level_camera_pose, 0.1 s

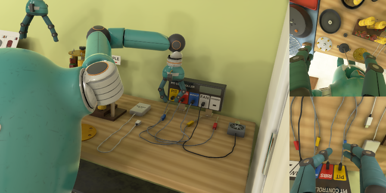R 136 403 1070, 2 100 5, -97 0 24, 26, tips 0 -22 145, 12 21 147, -12 22 146. L -433 191 1151, 0 100 0, 98 0 -18, 126, tips 0 75 145, 12 -74 147, -12 -74 147. Base. Camera 1319, 2 35 94, 100 -6 0
R534601517502600505403500524026t500500500i500500500m500500500 L392548538500600500598500482126t500500500i500500500m500500500 B500500500

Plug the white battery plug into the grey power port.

R520604516501600504403500525026
